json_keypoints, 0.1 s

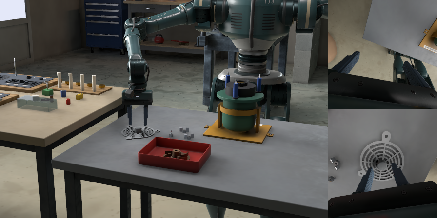R 502 -381 45, 0 0 -100, 19 -98 0, 46. L 299 373 310, 0 0 -100, 0 -100 0, 110. Base. Camera 2080 114 599, -93 -23 -29, -24 97 0
{"right": {"points": [502.2, -381.0, 164.7, 495.4, -349.0, 44.7, 507.8, -413.5, 44.8]}, "left": {"points": [298.4, 372.9, 429.8, 298.8, 308.0, 309.7, 298.5, 438.0, 309.8]}, "base": [0.0, 0.0, 0.000]}

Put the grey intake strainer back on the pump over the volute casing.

{"right": {"points": [503.1, -380.9, 158.7, 496.4, -348.8, 38.7, 508.8, -413.3, 38.8]}, "base": [0.1, 0.0, 0.000]}
